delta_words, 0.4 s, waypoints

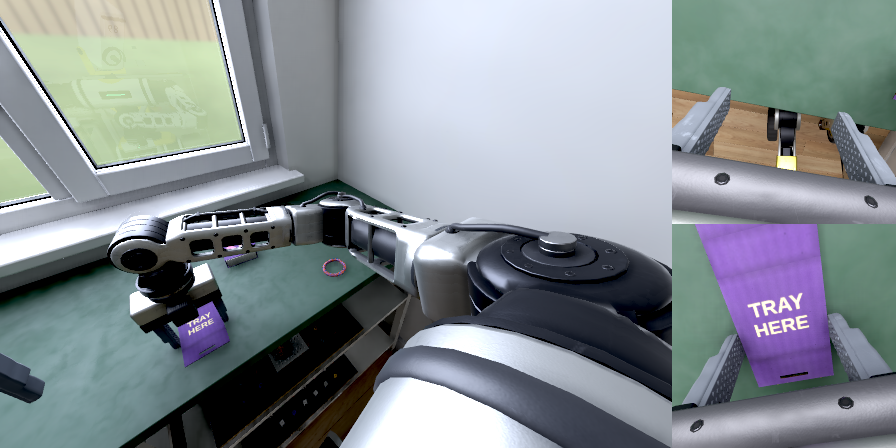R -256 406 227, 0 100 0, 80 0 61, 73. L -386 300 65, 0 100 0, 79 0 61, 88. Base. Camera 419, 0 59 81, 100 0 0

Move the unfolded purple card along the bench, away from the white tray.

R down 1 open 15 L right 0 B500500500
